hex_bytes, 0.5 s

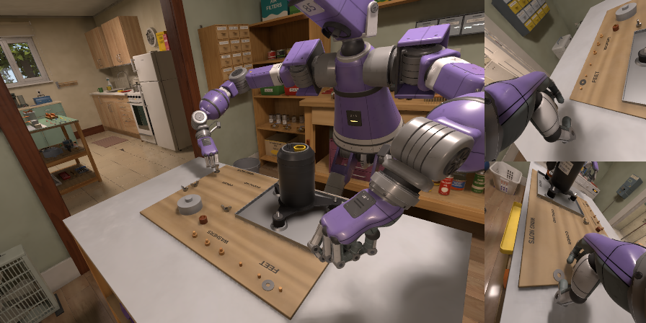R -170 429 937, 2 100 -3, 31 -4 -95, 22, tips 17 21 106, 17 73 108, 6 44 74, -10 40 66. L 131 343 315, 0 100 0, 100 0 9, 18, tips 17 -24 106, 17 -70 108, 6 -44 74, -10 -40 66. Base. Camera 454, -5 40 92, 99 13 0

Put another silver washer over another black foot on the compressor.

8157F68D37E57F9800C4A800800800800800800800800800800800800800800800800800800D0E800800800800800800800800800800800800800800800
